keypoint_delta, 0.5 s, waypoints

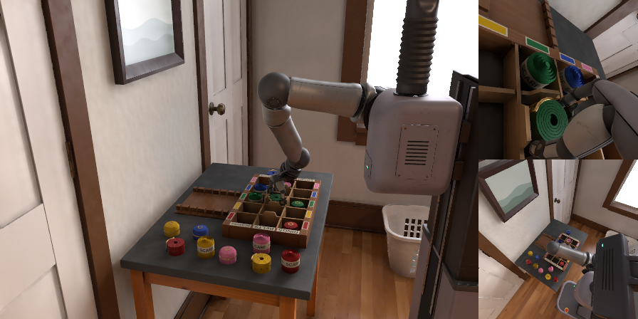R 116 626 1252, 0 100 0, -48 1 88, 33, tips 12 8 105, 12 70 105, 5 38 53, -8 36 47. Base. Camera 679, -1 36 93, 100 2 0

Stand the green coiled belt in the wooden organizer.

R501519498490500516506499490t500519497i502482498m500500500r500500500 B500500500
